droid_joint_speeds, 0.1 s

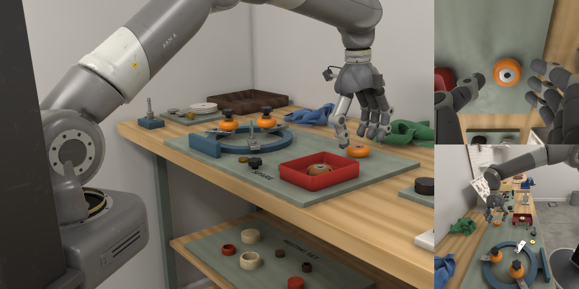R joints 25 48 -8 59 -18 84 -24, 684 -341 67, 3 -2 -100, 85 -53 4, 68, tips 0 -47 176, 30 45 178, 0 45 178, -30 45 178. Torso joints 670. Base. Camera -459 -531 390, 86 43 -28, 43 -90 -6

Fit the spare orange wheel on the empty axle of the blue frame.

[0.00, 0.04, 0.02, 0.11, 0.07, -0.20, 0.07, 0.67, 0.000, 0.080, 0.000, 0.000, -0.080, 0.000, 0.000, -0.080, 0.000, 0.000, -0.080, 0.000, 0.000, 0.000, 0.000, 0.00]
